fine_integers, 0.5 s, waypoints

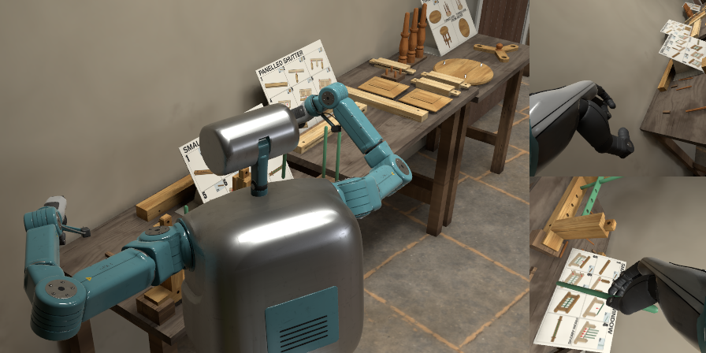R 584 -333 345, 64 -13 -76, 18 98 -2, 4, tips 16 36 124, 23 53 125, 6 56 126. L 362 402 352, 41 -11 -91, -87 23 -42, 28, tips 16 -17 107, 16 -77 107, 6 -44 74. Base. Camera -1162 591 1387, 77 -37 -52, -44 -90 0
58393,-33260,34450,2035,24218,-1070,370,1635,3573,12423,2328,5335,12450,587,5550,12607,36189,40185,35196,-17243,22458,-4980,2837,1613,-1693,10656,1613,-7706,10739,641,-4354,7389,0,0,0

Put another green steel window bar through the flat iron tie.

50213,-22626,36450,-2838,24831,275,0,1341,4685,12021,2335,5189,12422,566,4785,12237,36257,40220,35162,-17243,22458,-4986,2836,1622,-1697,10652,1539,-7711,10744,642,-4344,7323,-39,22,0
